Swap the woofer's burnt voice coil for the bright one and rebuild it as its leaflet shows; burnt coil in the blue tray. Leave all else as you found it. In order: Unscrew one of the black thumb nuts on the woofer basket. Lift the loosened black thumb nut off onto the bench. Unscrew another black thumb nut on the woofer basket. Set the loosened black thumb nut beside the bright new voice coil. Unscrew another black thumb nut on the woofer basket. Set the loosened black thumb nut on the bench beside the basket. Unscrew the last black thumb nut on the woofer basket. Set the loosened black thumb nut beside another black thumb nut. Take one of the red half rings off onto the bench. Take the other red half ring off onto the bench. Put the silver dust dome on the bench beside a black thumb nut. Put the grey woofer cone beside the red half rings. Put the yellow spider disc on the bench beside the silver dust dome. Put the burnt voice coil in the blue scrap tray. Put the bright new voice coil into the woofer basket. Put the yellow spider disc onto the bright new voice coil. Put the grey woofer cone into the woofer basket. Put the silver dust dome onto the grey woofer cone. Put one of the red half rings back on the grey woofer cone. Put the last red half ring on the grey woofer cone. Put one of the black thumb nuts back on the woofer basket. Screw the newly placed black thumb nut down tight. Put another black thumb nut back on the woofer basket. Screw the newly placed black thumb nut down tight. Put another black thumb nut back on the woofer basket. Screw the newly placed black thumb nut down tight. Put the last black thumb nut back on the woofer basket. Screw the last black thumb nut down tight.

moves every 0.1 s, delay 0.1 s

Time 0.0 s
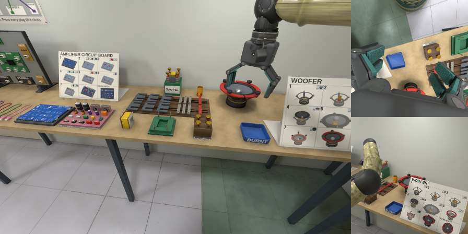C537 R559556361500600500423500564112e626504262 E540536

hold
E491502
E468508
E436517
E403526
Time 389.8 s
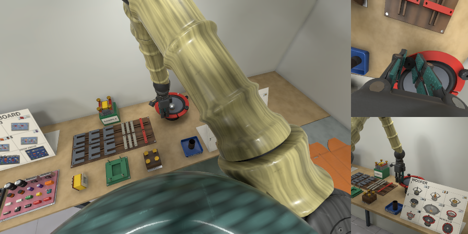C552 R481679393500600500470500595025e481512343 E481552

R500500500500500500500
hold
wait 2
R501499500500481499512
R501499500501461499500
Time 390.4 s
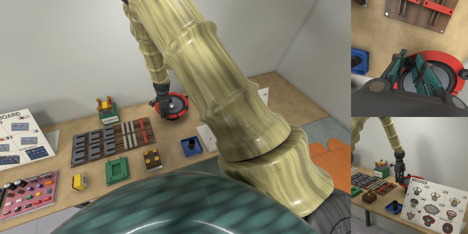C552 R481679393500600500466500594025e481512343 E481552

R501499500500451500500
R501499500500447500500
R500499500500446500500
R499500500500446500500
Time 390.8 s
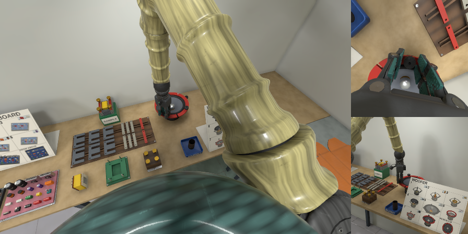C552 R481679393500600500410500545037e490510348 E481552

R499500500500446500500
R500500500500446500500
R500500500500446500500
R500500500500446500500
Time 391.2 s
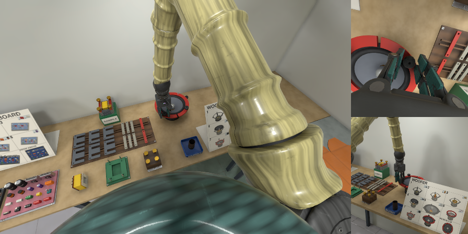C552 R481679393500600500407500464037e501509353 E481552

R500499499500446500500
R501499500500446500500
R500500500501446500500
R500500500501446500500
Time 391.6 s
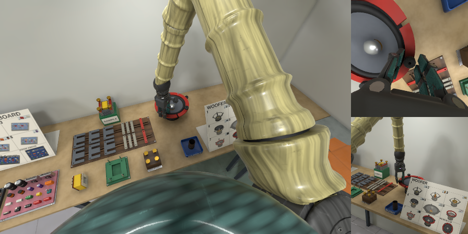C552 R481679393500600500474500403037e514510359 E481552

R500500499500446499500
R500500500500446499500
R500500500500446500500
R500500500500447500500
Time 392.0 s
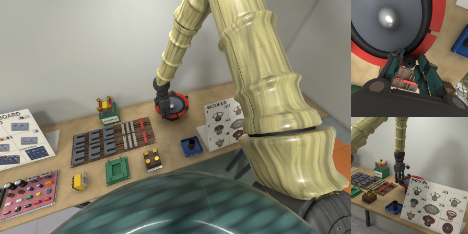C552 R481679393500600500546500411037e523512363 E481552

R500500500500454500500
R500500500500466500482
R500500500500498500500
R499500499500530500500
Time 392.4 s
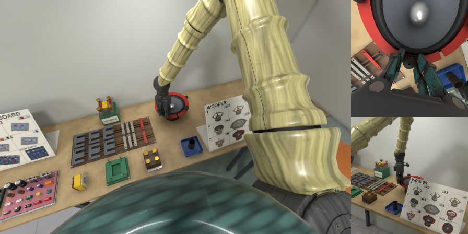C552 R481679393500600500587500451026e536517367 E481552

R499499500500547500500
R499499500500554500500
R499499500500555500495
R500499500500555500500
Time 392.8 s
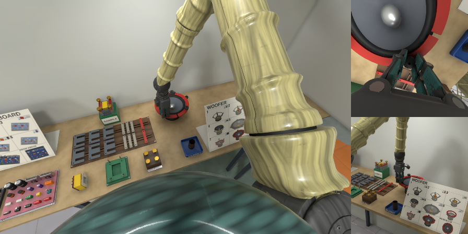C552 R481679393500600500534500406023e525513364 E481552

R500499500500555500500
R499499500500555500500
R499499500500554500500
R499499500500554499500
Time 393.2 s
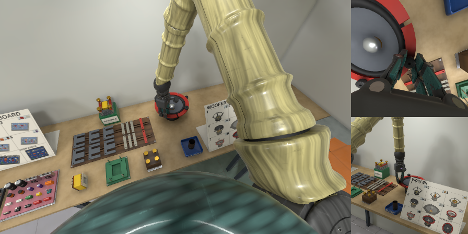C552 R481679393499600500443499418023e510510357 E481552

R499499500500554499500
R499499500500554500500
R499499500500554500500
R499499500500554500500
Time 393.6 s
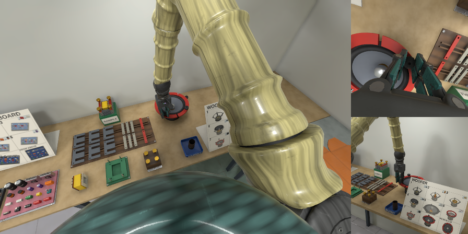C552 R481679393500600500403500476023e502509354 E481552

R499499500500554500500
R499499500500554500500
R499499500500554500500
R499499500500553500500
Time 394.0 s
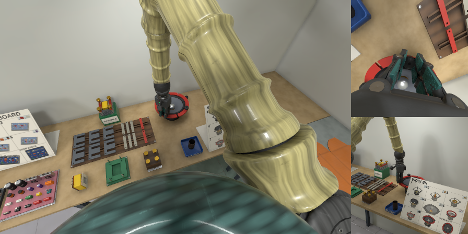C552 R481679393500600500417500556023e491510348 E481552

R499499500500547499500
R499499500500535499514e482504490
R499499500500502500500
R500500500500470500500
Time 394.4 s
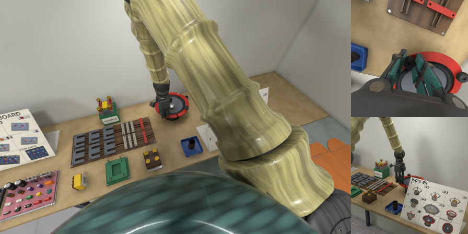C552 R481679393500600500463500593033e482512343 E481552

R502501500500453500500
R501500500500447500500
R499499499500445499500
R499499499500446499500
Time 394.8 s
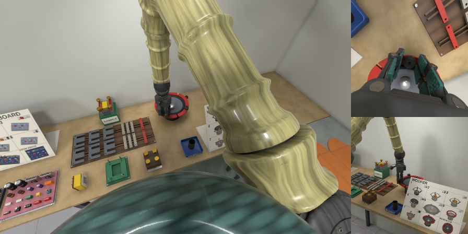C552 R481679393500600500411500545037e491510348 E481552

R500500500500446500500
R501500500500446500500
R501500500500446500500
R500500500500446500500
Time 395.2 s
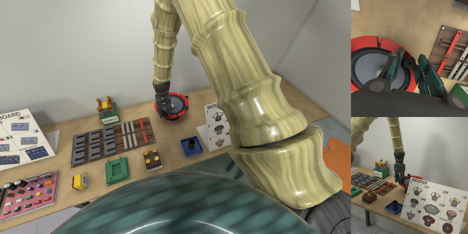C552 R481679393500600500407500464037e500509353 E481552

R499500499500446500500
R500500500500446500500
R501500500500445500500
R500500500500445500500
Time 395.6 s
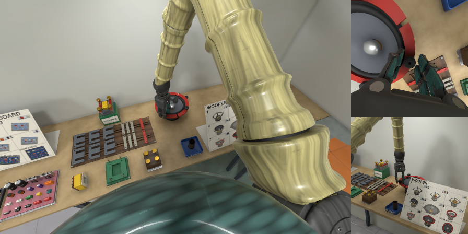C552 R481679393500600500464500407037e512510358 E481552

R500500499500446500500
R500499500500446500500
R500499500500446500500
R500500500500448500500
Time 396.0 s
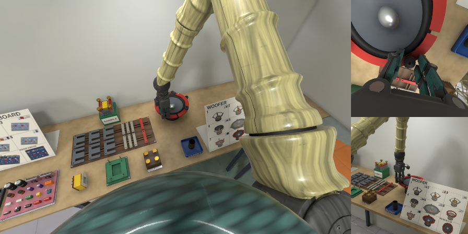C552 R481679393500600500546500411037e525513364 E481552

R500501500500453500500
R500500500501465500482
R500499500501498500500
R500499499500530500500
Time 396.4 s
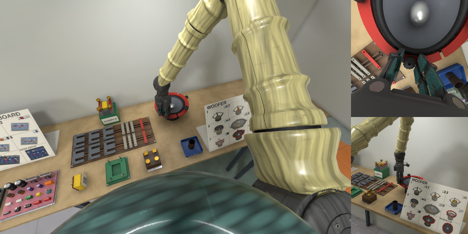C552 R481679393500600500587500451029e536517367 E481552

R499499499500547500500
R499499500500553500500
R499499500500555500494
R499499500500555500500
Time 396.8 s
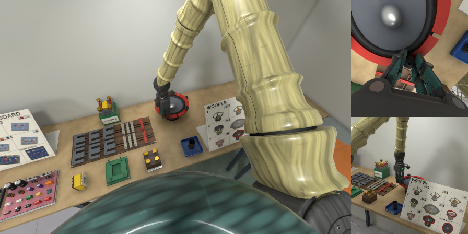C552 R481679393500600500534500406023e526513364 E481552

R499499500500555500500
R499499500500555500500
R499499501500555500500
R499499501500554500500
